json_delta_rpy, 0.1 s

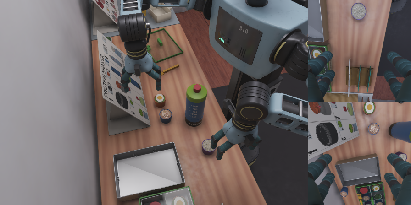R 497 -50 311, 0 0 -100, -85 53 0, 90, tips 19 -53 131, 19 53 131, -19 52 131, -19 -53 131. L 377 268 243, 0 1 -100, -96 28 0, 88, tips 19 52 131, 19 -52 131, -19 -52 131, -19 52 131. Base. Camera 694 421 877, -26 -54 -80, -85 53 -8

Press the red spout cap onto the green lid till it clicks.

{"done": true}
